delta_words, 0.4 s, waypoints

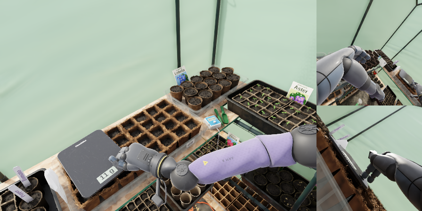R -145 489 371, -56 65 52, -67 -72 19, 0, tips 44 84 67, 26 41 107, 7 41 107. L 6 298 -261, -18 36 92, 97 -11 23, 83, tips 17 11 104, 26 -92 107, 7 -92 107. Camera 594, -6 62 79, 100 9 0

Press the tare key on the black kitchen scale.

R down 5 near 1 tipaway 0t500500500i500499500m500500500 L right 0 tipaway 0
